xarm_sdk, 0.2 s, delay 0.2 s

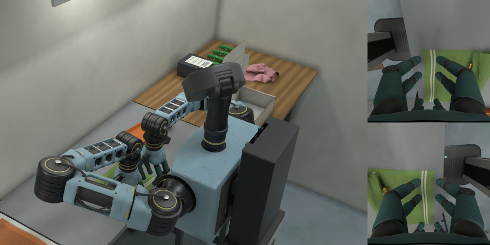R 307 -100 37, 0 0 -100, -100 5 0, 28, tips 18 -22 131, 19 22 131, -19 22 131, -19 -22 131. L 314 36 38, 0 0 -100, 100 -5 0, 28, tips 19 22 131, 19 -22 131, -19 -22 131, -19 22 131. Base. Camera -365 991 1162, 38 -73 -57, -86 -50 7
right.set_servo_cartesian([307.3, -100.2, 36.8, -179.9, 0.0, -93.0])
right.set_gripper_position(211)
right.move_thumb(18.5, -21.9, 131.2)
right.move_index(18.6, 22.0, 131.1)
right.move_middle(-18.6, 22.2, 131.1)
right.move_ring(-18.6, -22.3, 131.1)
left.set_servo_cartesian([313.6, 35.6, 37.8, 179.8, 0.1, 87.0])
left.set_gripper_position(212)
left.move_thumb(18.5, 22.1, 130.9)
left.move_index(18.6, -21.9, 131.0)
left.move_middle(-18.6, -22.1, 130.9)
left.move_ring(-18.6, 22.1, 130.8)
base.move(0.0, 0.0, 0.0)

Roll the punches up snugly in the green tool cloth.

right.set_servo_cartesian([306.5, -101.2, 26.1, -180.2, 0.0, -92.9])
right.set_gripper_position(212)
right.move_thumb(18.4, -21.8, 131.3)
right.move_index(18.6, 22.1, 131.0)
right.move_middle(-18.6, 22.3, 131.1)
right.move_ring(-18.6, -22.4, 131.0)
left.set_servo_cartesian([312.0, 34.2, 26.6, 180.0, 0.1, 87.0])
left.set_gripper_position(214)
left.move_thumb(18.5, 21.6, 130.8)
left.move_index(18.6, -22.4, 130.9)
left.move_middle(-18.6, -22.2, 130.8)
left.move_ring(-18.6, 22.2, 130.8)
base.move(-0.2, -0.2, 0.0)
